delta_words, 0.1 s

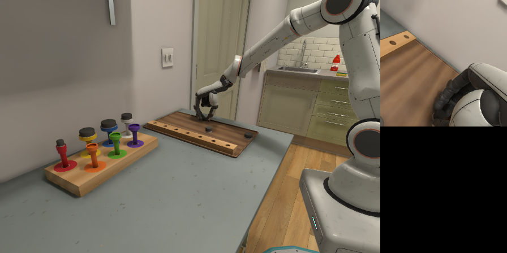R 84 363 983, -3 100 2, -86 -3 51, 15, tips 22 48 176, 33 84 178, 9 84 178, -14 57 91, -30 56 82. Base. Camera 1248, 1 39 92, 100 -3 0

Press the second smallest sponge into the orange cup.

R left 4 up 13 near 11 close 15t500508498i499496498m500496499r500500496l501501496 B500500500
